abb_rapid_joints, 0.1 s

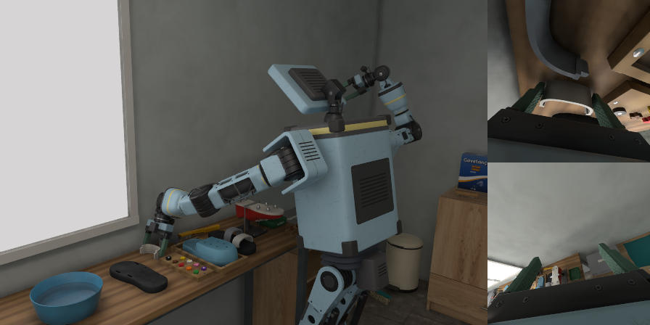R joints 37 91 40 106 -71 91 33, 329 -466 1446, 82 29 -49, 10 -92 -38, 110. L joints 66 37 -60 49 -140 88 -65, 529 505 819, -12 42 -90, -97 -25 1, 88. Torso joints 500. Base. Camera -888 1270 1544, 73 -65 -22, -66 -75 1
T_ROB_R: MoveAbsJ [36.7,90.8,40.0,105.8,-71.3,90.6,33.2], vmax, fine, tool0;
T_ROB_R: g_MoveTo 110.0;
T_ROB_L: MoveAbsJ [65.8,36.8,-59.7,49.3,-139.5,88.0,-64.6], vmax, fine, tool0;
T_ROB_L: g_MoveTo 88.4;
Set_torso [500.4];
Set_base [0.0,0.0,0.0];

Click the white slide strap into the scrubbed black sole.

T_ROB_L: MoveAbsJ [65.8,36.9,-59.6,49.5,-139.5,88.2,-64.6], vmax, fine, tool0;
T_ROB_L: g_MoveTo 68.3;
Set_base [-0.1,0.1,0.0];
